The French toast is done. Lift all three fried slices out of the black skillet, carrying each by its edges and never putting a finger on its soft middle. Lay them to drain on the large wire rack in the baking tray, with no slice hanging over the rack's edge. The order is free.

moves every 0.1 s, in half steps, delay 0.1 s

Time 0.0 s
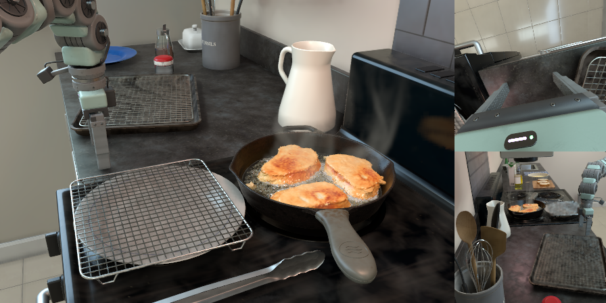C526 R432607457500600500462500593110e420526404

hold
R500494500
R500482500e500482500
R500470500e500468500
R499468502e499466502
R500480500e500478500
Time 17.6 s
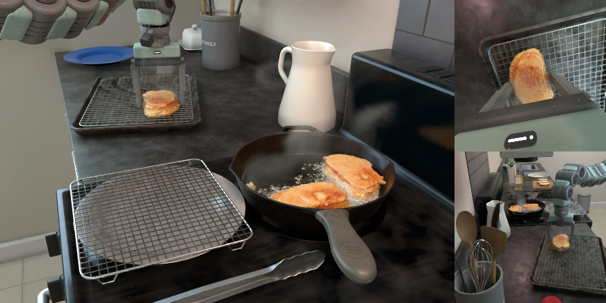C526 R458597514500600501401500489100e440525461

R514438487509508496500
R523432467509514496500
R545448440507522495500
R555470423506530497500
R560488410505534498500
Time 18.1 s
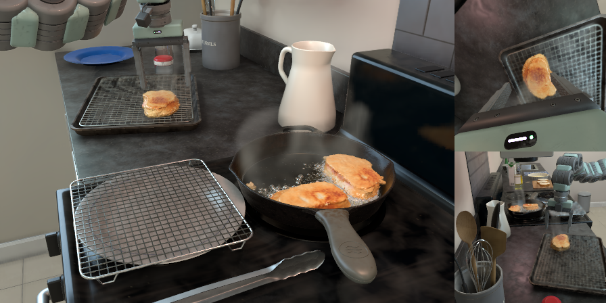C526 R465584506506600508400506501100e449521450

R561494408507534499500
R563498409507536499500
R564498410504536500500
R563500409503536502500
R563500409503536502500
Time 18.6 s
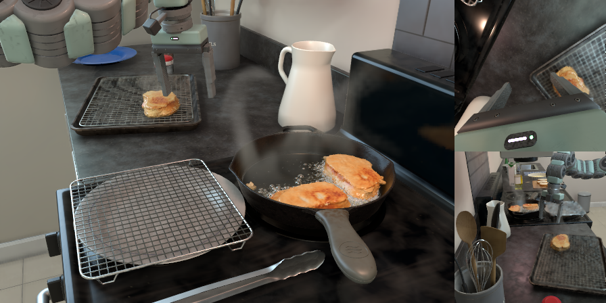C526 R481582482510599511406506533100e462520424

R564500407502536501500
R564500407502536501500
R564500407502536501500
R562500406502534501500
R563500409500534500500
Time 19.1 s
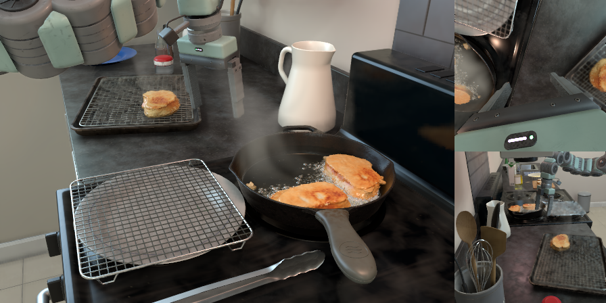C526 R497582457513599510422504562100e467518402

R563500409499536502500
R563502409501536503500
R564502407501536503500
R561504408501536503500
R561504408500536504500
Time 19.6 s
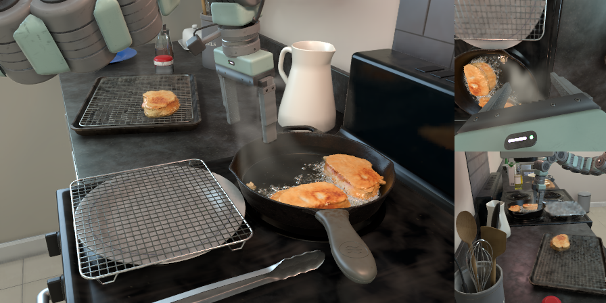C526 R514583433513599506445502584100e470518388

R560506405499534506500
R560504410499534506500
R556506412497534505500
R553506417497532505500e534528492
R541504436498524503500e533530494
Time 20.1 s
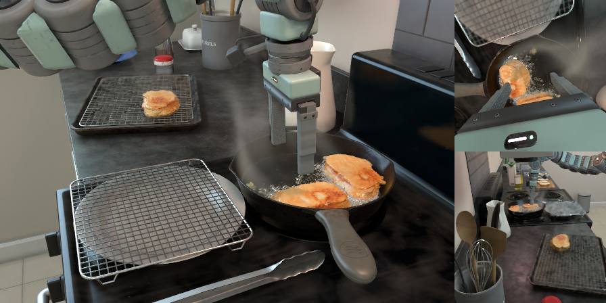C526 R529584409508600503474499597100e475517382

R532498456497516501500
R513500480497508501500
R501504494
R499502497
hold
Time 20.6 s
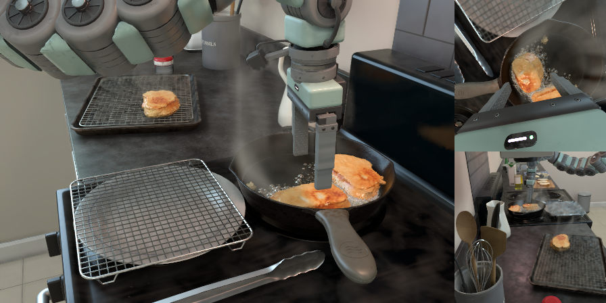C526 R534585401507600501485500599100e480520382

hold
R498512499499504506503
R499526497499506511500
R498538499500504509500
R498542499499502506500
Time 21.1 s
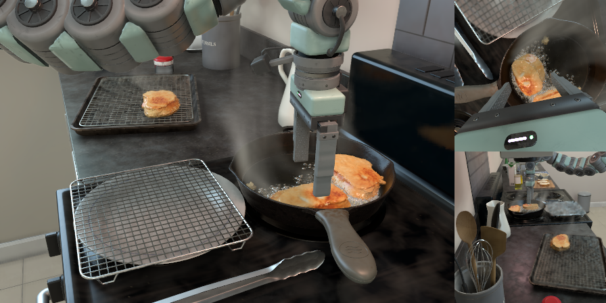C526 R534589401502600501487500599100e481521384

R497542501
R502536505
R501534503
R500528504
R498516503
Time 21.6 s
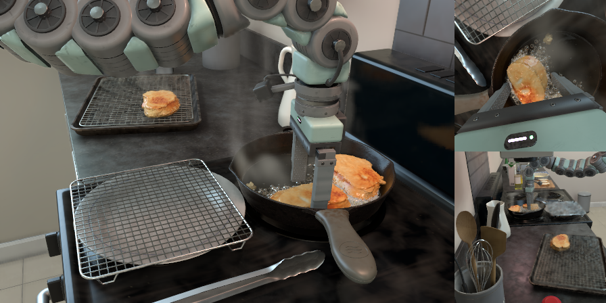C526 R534599401500600500488500599103e481526388

hold
R501502498
R501502498500502500473
hold
hold
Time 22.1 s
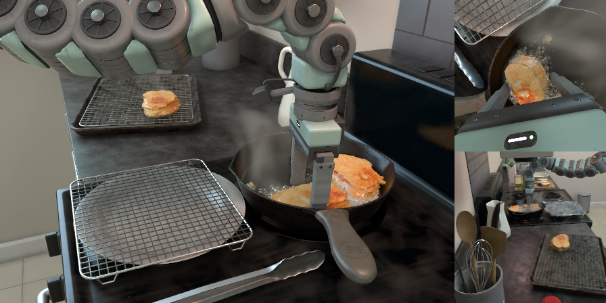C526 R534600402500600500488500599102e481527389

hold
hold
hold
R500500500502500501496
hold
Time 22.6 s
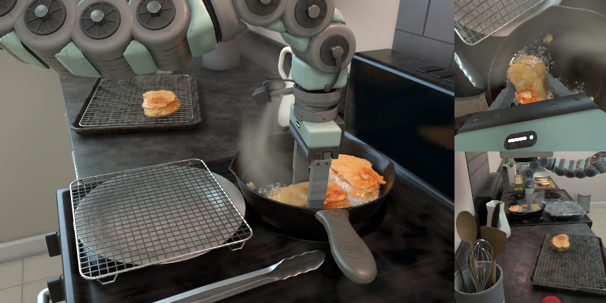C526 R534600401500600500488500599075e481527389

hold
hold
R500482500
R502460501499500497500
R504438500500500491500
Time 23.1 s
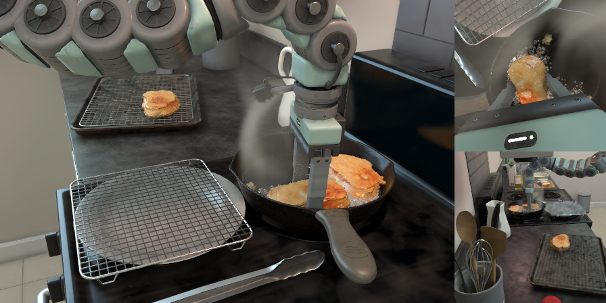C526 R534598402500600500488500599074e481527388

R504430500502500488500
R504438500503498486500
R502456501501500489500
R498480499500500496500
R499492502501500498500
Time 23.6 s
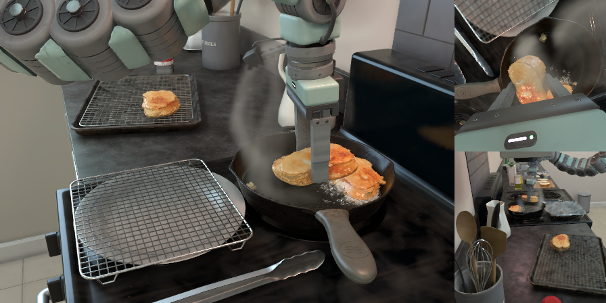C526 R535583401511599501488500599074e479521380

hold
hold
hold
hold
R488500514500494500500e493496496
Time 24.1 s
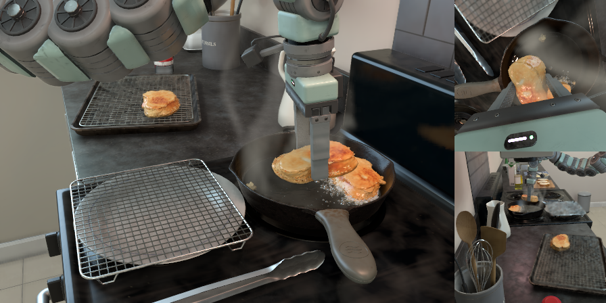C526 R535583402511599501488500599074e478521379

R471498532501488498500
R448504551499478497500
R434502568500472496500
R424498579500470496500
R422496582502468497500
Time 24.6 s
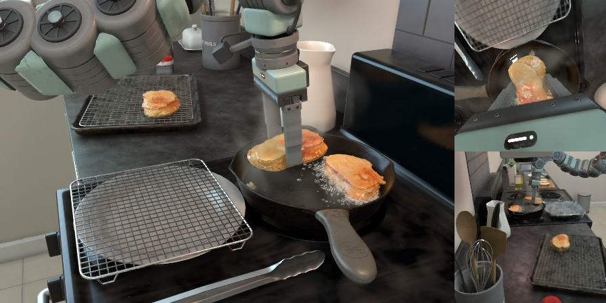C526 R523582414514599503472501596074e473523378

R422496587502468497500
R423496585501468498500
R421498584501468498500
R423496585501466498500
R420498586500468500500
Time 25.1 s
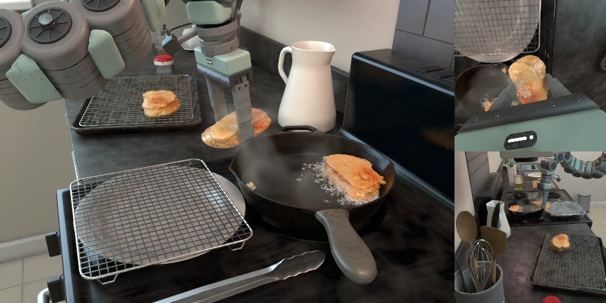C526 R502582435516599507446503584074e467524383

R421496588500468500500
R420498586500468500500
R419500583502468501500
R418500585502466501500
R419498583500466500500
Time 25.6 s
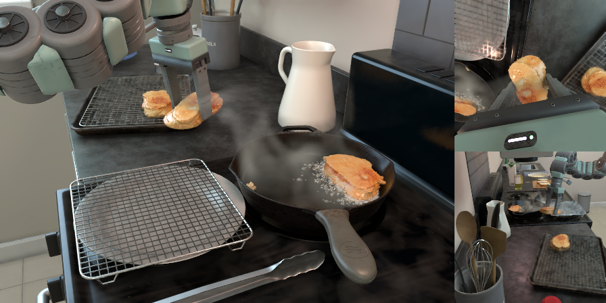C526 R481581457514598511424503564074e464523396

R419498583500468500500
R419500583500468500500
R419504583499468502500
R419504583499468502500
R419504583499468502500
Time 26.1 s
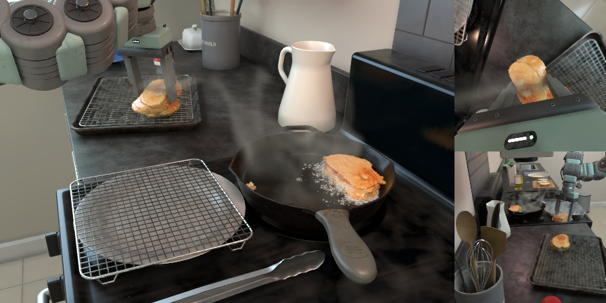C526 R460582479510599513408504539074e459523415

R420506581497468501500
R420506581498468499500
R418510580497468501500
R423524576495470502500
R432540568491472504500
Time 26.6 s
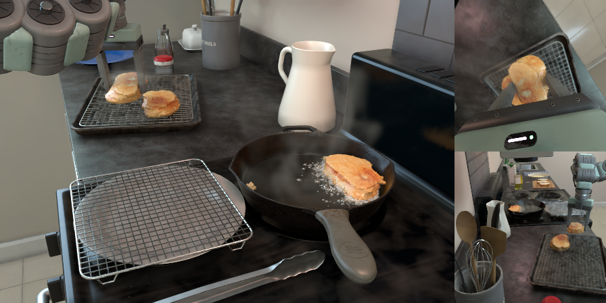C526 R436585503505599512400504508074e445525443

R453554543488482505500
R476560519486492504500
R493554501487496502500
R499540497490498501523
R502520497
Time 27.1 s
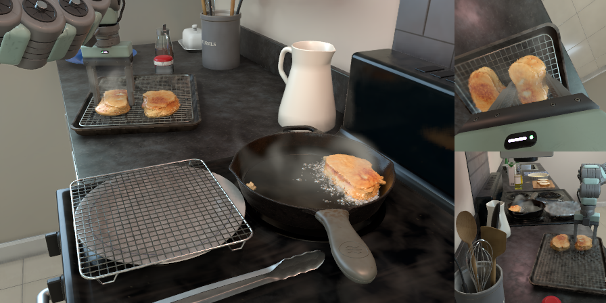C526 R429598509500600502400500498074e435531454

hold
R502500497500502500500
hold
hold
hold
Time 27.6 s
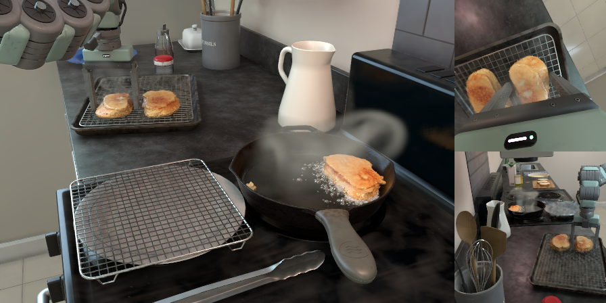C526 R429599508500600500400500499097e434532454

hold
R501480503505500498500e510484490
R503456502511498497500
R521436491515494494500
R542428478518490492503
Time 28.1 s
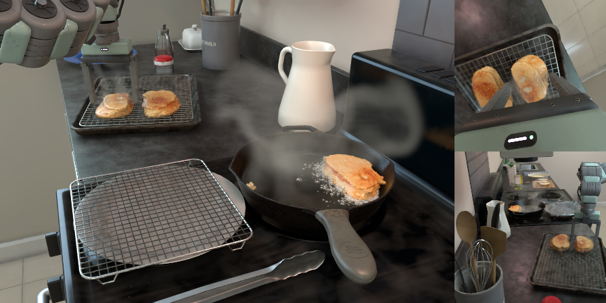C526 R430593508501600506400502498097e437529452

R570446457512484491500
R587470443504480493500
R595486437498478495500
R599492434498476495500
R597494433497476494500e545498431
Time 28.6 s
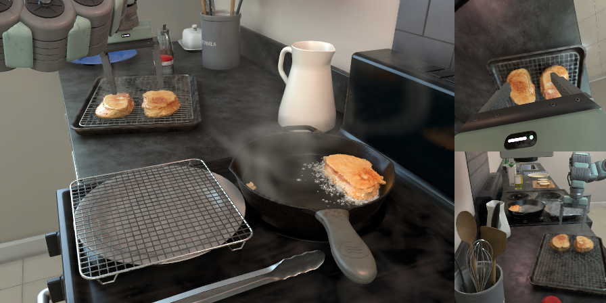C526 R450583496507599513402509482100e451523435

R596496435497476494500e540504437
R595496437497476494500e536502440
R597498433495476493500
R597498433494478494500e531500449
R597500433494478494500
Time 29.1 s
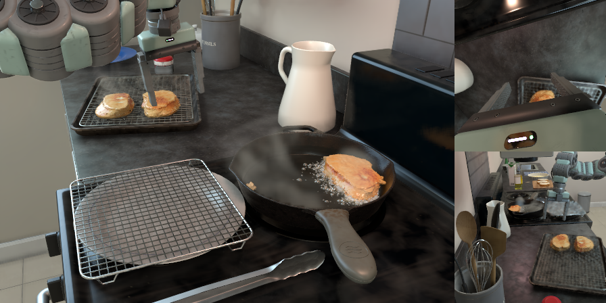C526 R478582476510599512410514458100e463522416

R596502435494476494500
R595502432493476496500e529500466
R595500432493476496500
R595502434493476496500
R595502432493476496500
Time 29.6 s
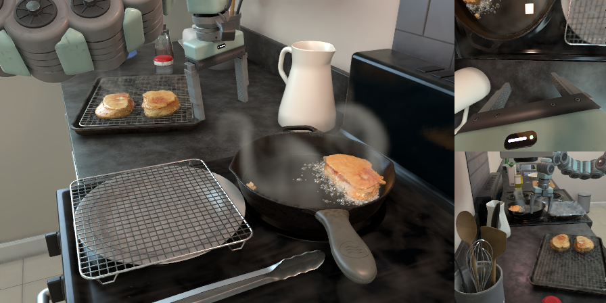C526 R501583460510599509420513441100e469522408

R595500437494476499500
R595500437493476501500e528496504
R595502437493476501500e532490520
R594504436494478503500
R593504437493478505500
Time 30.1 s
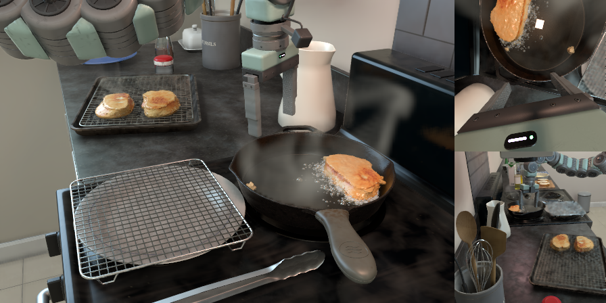C526 R526583443506600505435508424100e477520407

R581504445494480503500
R569504454494482503500
R561504456494484503500
R551502467496486503500
R537500475497490501500
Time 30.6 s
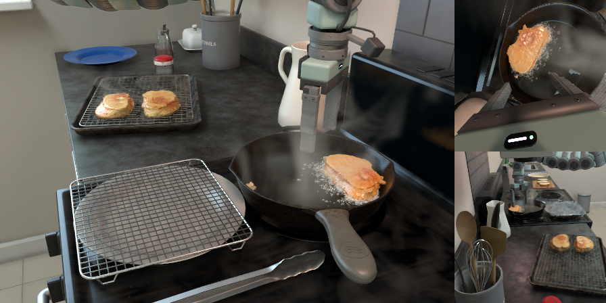C526 R544585429499600502449501414100e490511418

hold
R507498499
hold
hold
hold
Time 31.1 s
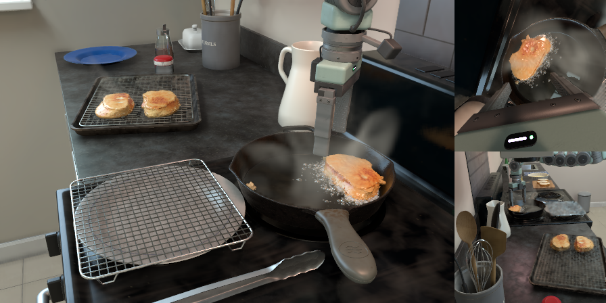C526 R548585427499600501451500413100e494507419

hold
hold
hold
hold
R498516503500508500500
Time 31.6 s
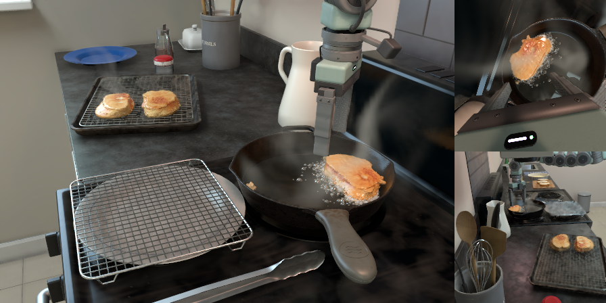C526 R548585427500600501451500413100e494507419

R494532506500514500500e496508511
R492546507500514500500e492510514
R491550504500512500500e494516510
R492542498498508499500e494522503
R491530491
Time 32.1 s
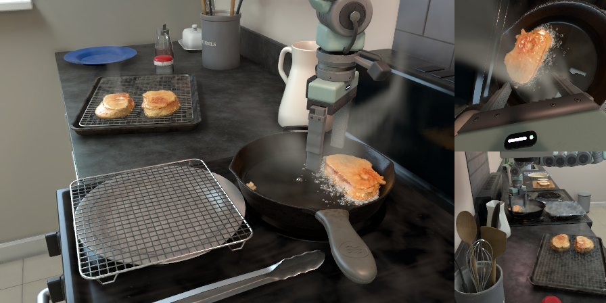C526 R547594428499600501442500418100e493509421

R486516483
R480506478
R478500474
R477502471
R480500475e477510476
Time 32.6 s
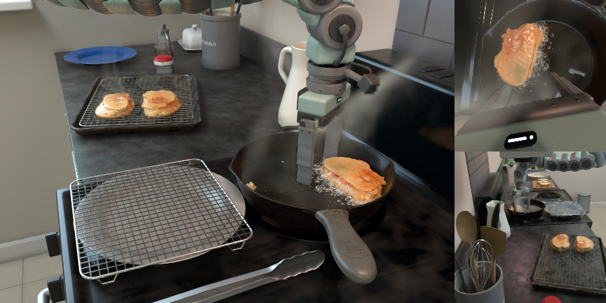C526 R541597422500600500442500419100e487516415

R481500476e481504480
R489498487
hold
hold
hold
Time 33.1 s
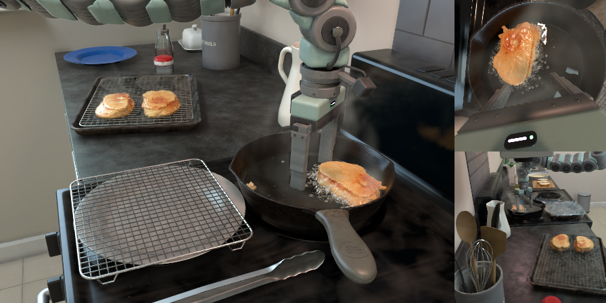C526 R539597419500600500442500419100e485517412

hold
R498500499
hold
hold
R500502500
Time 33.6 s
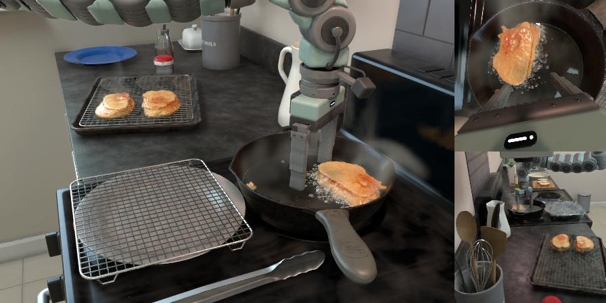C526 R539597419500600500442500419100e485517412

hold
hold
hold
hold
hold
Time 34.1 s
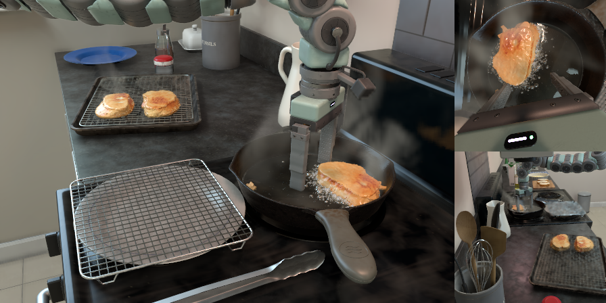C526 R539598419500600500442500419100e485517412

hold
hold
hold
hold
hold
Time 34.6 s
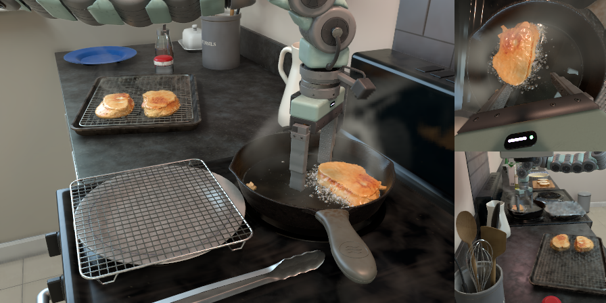C526 R539598419500600500442500419100e485517412

R511500509500506500496
R523500515501514498500
R537498516502524497500
R541502509502528497500
R537502503505526496500
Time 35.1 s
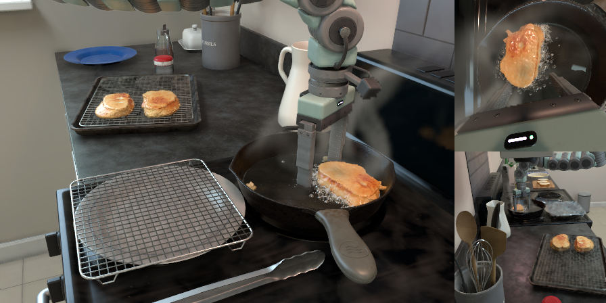C526 R544598421501600501432501426096e489514416

R530502496503520495500
R519504490502516497500
R519502490501516498500
R517504486501516498500
R513504480501514498500
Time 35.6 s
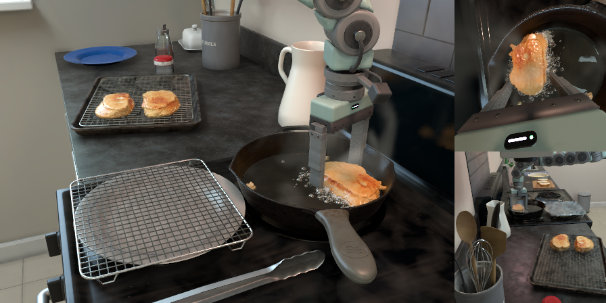C526 R551598420503600503420504440096e495509417

R511506481501512498500
R512504484503512499500
R508500491
R503498495
hold
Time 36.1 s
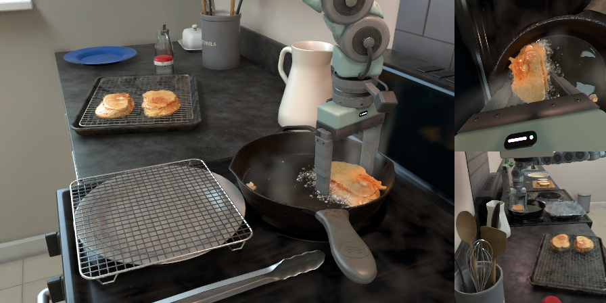C526 R553599416504600504415506447096e498508413

R500502500498500499474
hold
hold
hold
hold
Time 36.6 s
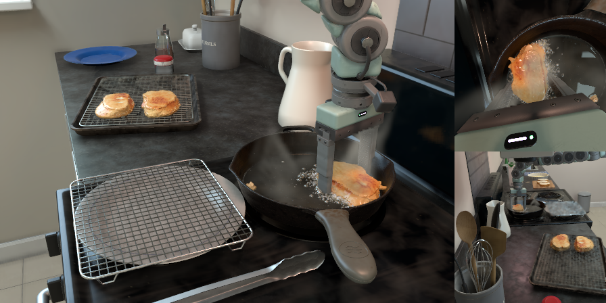C526 R553600416505600503415506447080e497508414

hold
hold
hold
hold
hold
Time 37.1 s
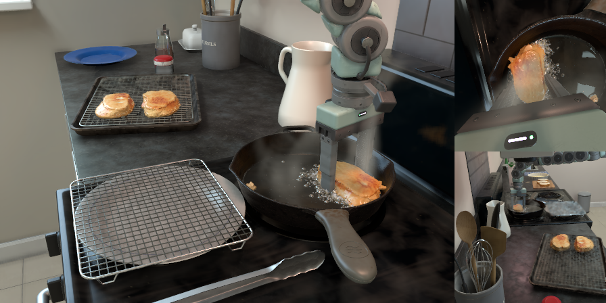C526 R553600416505600503415506447071e497508414

R500482500
R500462500e494474506
R502442501
R500432500498500499500
R499440497
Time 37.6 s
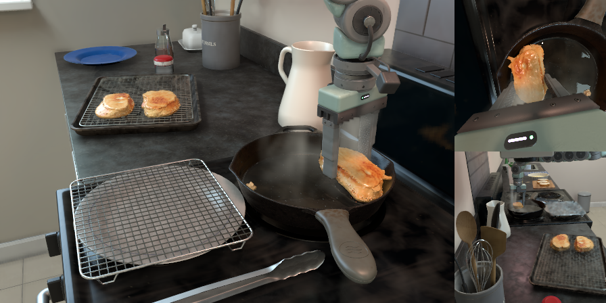C526 R554590416505600503415506447071e496504415

R498458499497500501500
R497480496
hold
hold
hold
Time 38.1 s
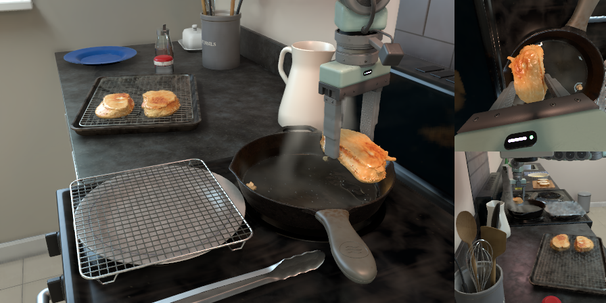C526 R553583416505600502415506447071e495500416

hold
hold
R489498515498498499500
R474498534498494499500
R455500560500488500500e457502544
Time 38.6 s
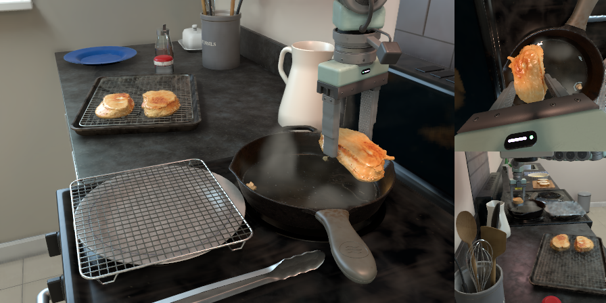C526 R552583418506600501416506446071e494500416

R448498567500486500500
R456498562500488500500
R470498541499492502500
R477498528499494502500
R476500530500494500500
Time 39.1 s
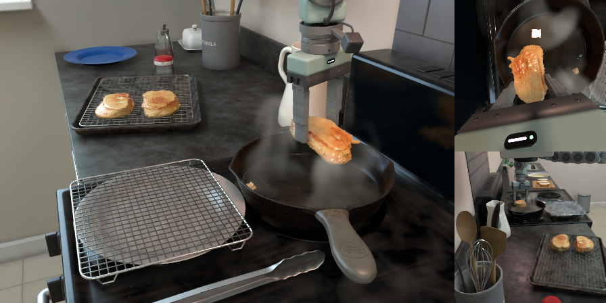C526 R542582431506600502421506438071e484501426

R478500527500494500500e479510509
R481498526500494500500e483534486
R473498535500492500500e485552466
R461504545499490502500e484548468
R457504547501490503500e487532479
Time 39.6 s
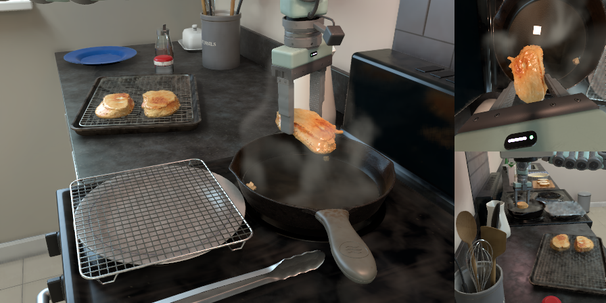C526 R535582440506600502426506433071e478507426

R455502555502488501500e491528483
R443500569502486501500e495534481
R432500581502482501500e497536494
R427498585503482504500e488526509
R427500585503482504500e483518527
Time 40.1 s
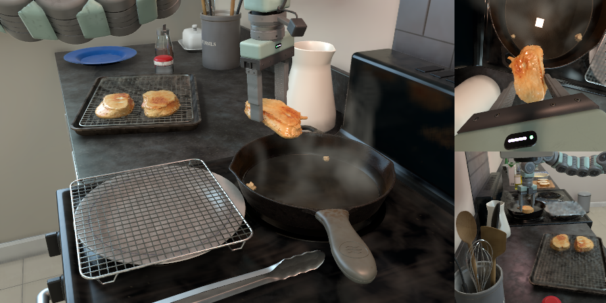C526 R520582458506600502435505424071e475516421

R427498585502484501500e475510536
R423498583502484501500e472504542
R422498582502482501500e469498547
R424498579501482503500e469498551
R424500579501482503500e467500555
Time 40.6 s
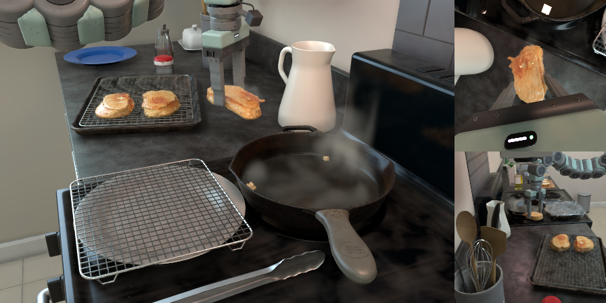C526 R500582479505600504448506415071e468518431

R423500580502484501500e462500555
R423500580500484500500e456500558
R421500579500482500500e455500564
R421500579500482500500e450500564
R420500577502482501500e450498564
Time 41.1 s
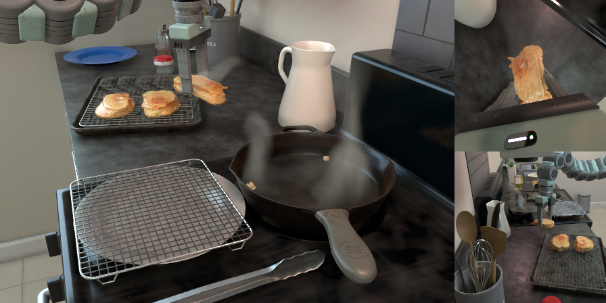C526 R480582500503600505462505408071e457518446

R419500579502482501500e444496563
R418500576500482500500
R417502575500482500500
R417504570500482500500e429492561
R415502569501482498500e423488560
